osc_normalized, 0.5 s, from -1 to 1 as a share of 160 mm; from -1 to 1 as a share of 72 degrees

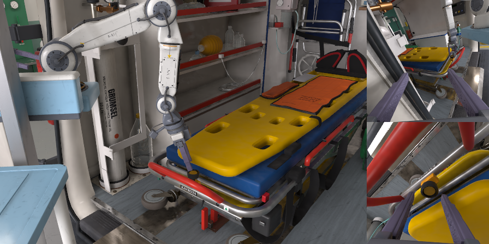R 303 -567 395, -2 -30 -95, 100 -5 -1, 55. L 625 44 714, -14 -96 -24, -96 19 -21, 80. Camera -720 -496 985, 92 -5 -39, -6 -100 -2

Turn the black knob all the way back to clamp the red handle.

[0.009, -0.008, -0.039, 0.007, -0.002, 0.006, -0.36, 0.000, 0.000, 0.000, 0.000, 0.000, 0.000, -1.00]
